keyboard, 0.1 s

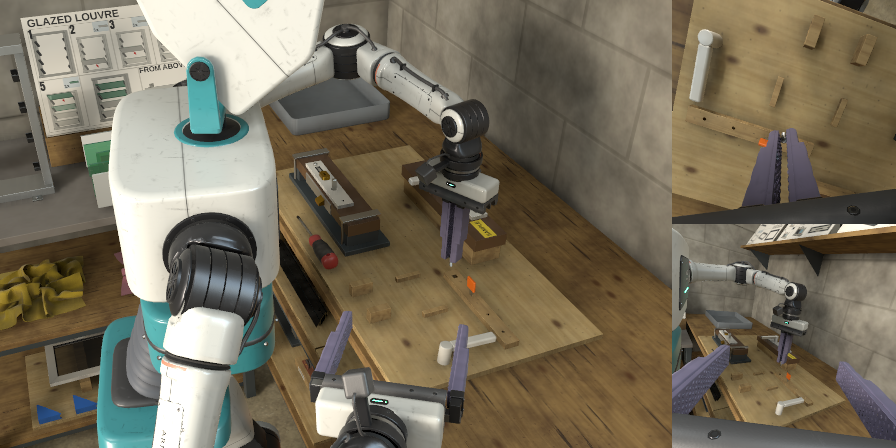R 83 621 699, 23 7 97, 97 -5 -23, 128. L 210 812 1124, 1 100 0, -76 1 66, 8. Base. Camera 933, 0 56 83, 100 0 0

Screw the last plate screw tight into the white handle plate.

L> a11 r2 w12 q4 x8
